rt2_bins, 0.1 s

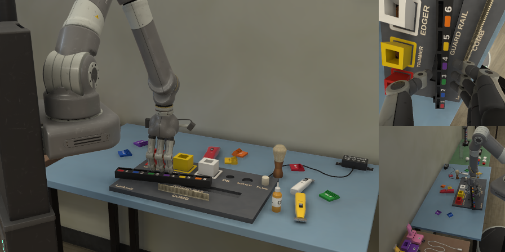R 380 124 85, -1 0 -100, -67 -75 1, 44, tips 0 -35 176, 30 33 178, 0 32 178, -30 32 178. Base. Camera -233 -1195 732, 45 83 -33, 88 -47 0

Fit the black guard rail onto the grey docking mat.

0 127 129 126 128 128 128 181 128 128 128 128 128 128 128 128 128 128 128 128 128 128 128
